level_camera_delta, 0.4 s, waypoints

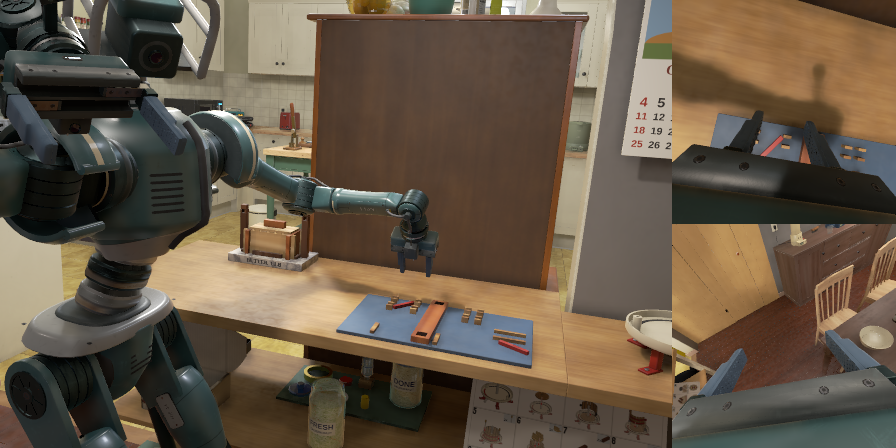R -196 53 520, 63 50 -59, -69 2 -72, 110. L 226 430 1410, 16 88 45, 94 1 -35, 56. Base. Camera 1324, 1 22 98, 100 -5 0

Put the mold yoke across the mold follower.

R500500500 L520525410494501501500 B500500500
